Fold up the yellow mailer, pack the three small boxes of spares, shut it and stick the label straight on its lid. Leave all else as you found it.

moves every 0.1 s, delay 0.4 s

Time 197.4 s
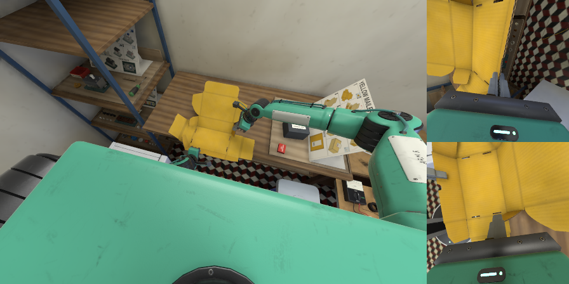C561 R532666363460591511527500596000e617578302 L480684339519570569481572433002e389636255 E515561

R504503446e519506478
R504504447500500500500e518509477
R503504451e515510478
R502502460e512508482
R501501473
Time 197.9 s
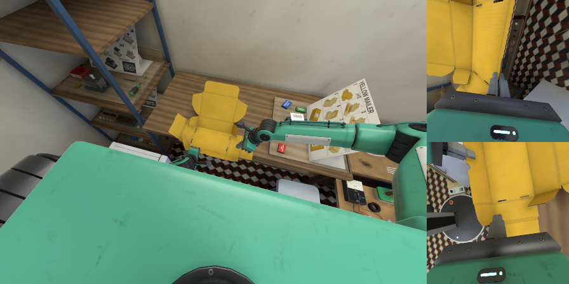C561 R534668334460591511527500596000e630578291 L480684339519570569481571433002e389636255 E515561

R501501488
R500500497
hold
hold
hold
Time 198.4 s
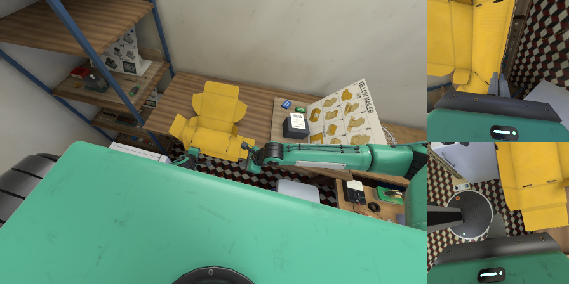C561 R535669311460591511527500596000e638582281 L480684339519570569481572433002e389636256 E515561

R495513501
R491527503
R489535503
R489534504
R491529507
R495521512
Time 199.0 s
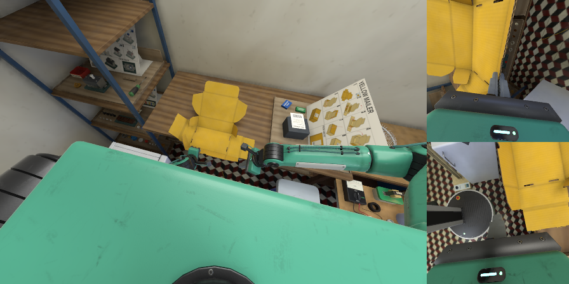C561 R535672311460591511527500596000e637584281 L480684339519570569481572433002e389636256 E515561

R499502517e493494512
R501484520
R499476523
R493478524500499500500
R487482526
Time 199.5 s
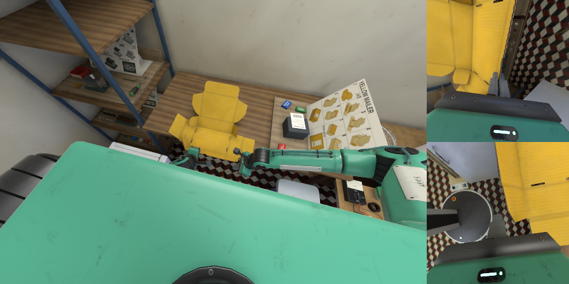C561 R530688315460591511527501596000e629594284 L480684339519570569481572433002e389636256 E515561

R483487527
R480493526
R478497523
R477502515
R478505507e480506511
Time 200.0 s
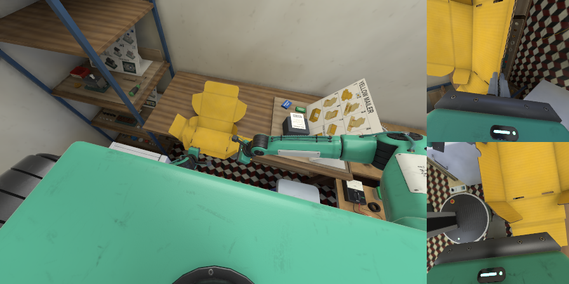C561 R528679328459591511526501596000e626586292 L480684339519570569481571433002e389637256 E515561

R487504502e488504506
Re496502502
hold
hold
R507486497
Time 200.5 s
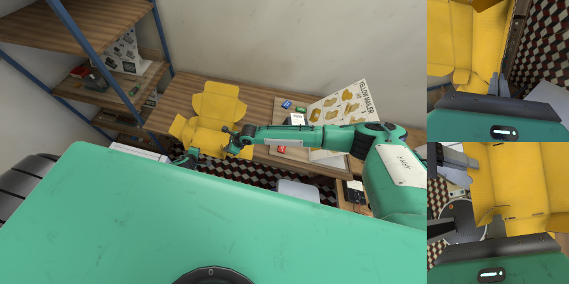C561 R517679338460591510526501597000e615587300 L480684339519570569481571433002e389636255 E515561

R513472495500501501500
R518469491501505502500
R521474488501510503500e528489482
R520485487501515505500e527499477
R516495487501517506500e524511472
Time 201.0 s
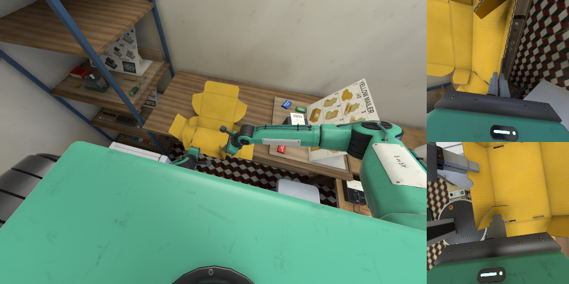C561 R517677338460591511526500596000e615586300 L480684339519570569481571433002e389636255 E515561

R514502486501518506500
R514503487501518506500
R514504487501518506500
R514504487501518506500
R514504487501518506500
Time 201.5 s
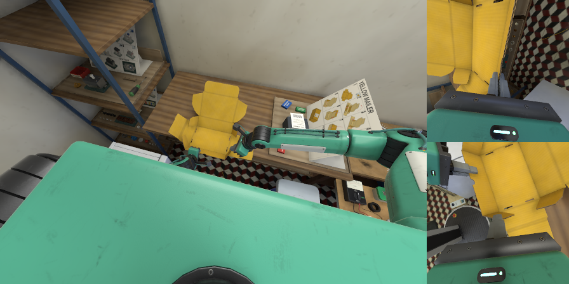C561 R526667332457588521545501589000e629584290 L480684339519570569481572433002e389636255 E515561

R514504486501518506500
R514504486501518506500
R514504487501518506500
R514505487501518506500e505516466
R514506489502518505500e502516468
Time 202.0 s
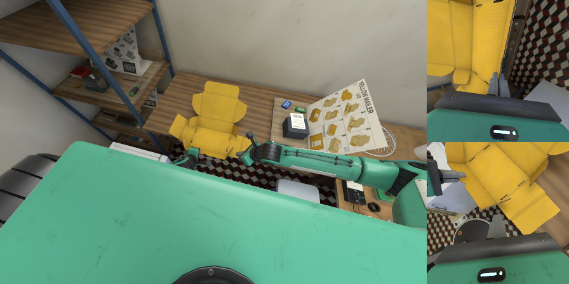C561 R534669325457583537572507569000e638597270 L480684339519570569481571433002e389636256 E515561

R512508491502518505500e498518469
R510512492501519506500e495519470
R507515495501518506500
R506519498501518506500
R504523500501518506500
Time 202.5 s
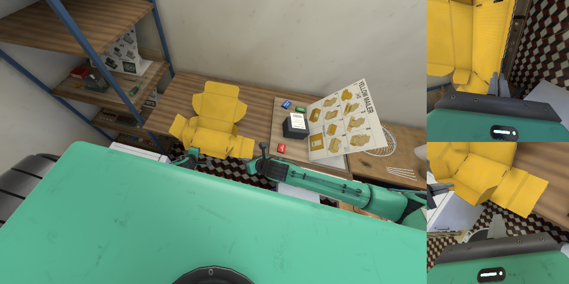C561 R541671319464578552590514542000e641606251 L480684339519570569481571433002e389636256 E515561

R502525502501518505500
R501527504501518505500
R499527507502517505500e475525489
R494527515502513502500
R488524524501507500500
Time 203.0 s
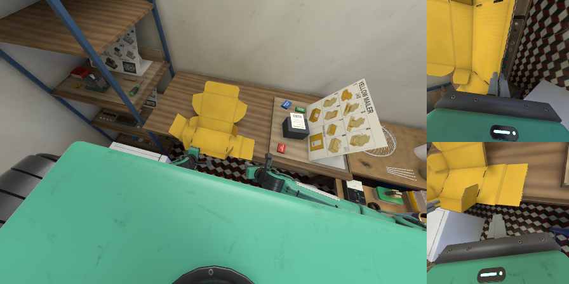C561 R545681317475573563597524510000e635618237 L480684339519570569481571433002e389637256 E515561

R483515532500503499500
R481504534
R486485526499499501500e493499527
R492468515498498503500e508490522
R489460513495498503500e507488526
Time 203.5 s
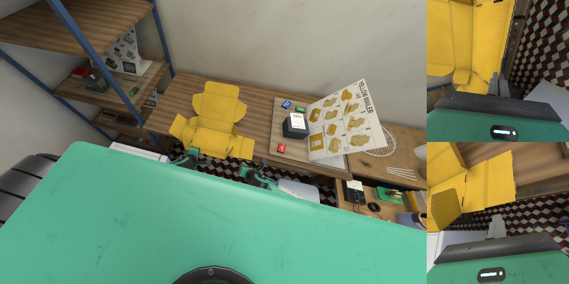C561 R543696325488571570594530486000e621631235 L480684339519570569481572433002e389637256 E515561

R484462513492499501500e498491532
R475468515491499499500e487495538
R469475516491499498500e478498539
R469485514492500498500e474501535
R471492510493500499500
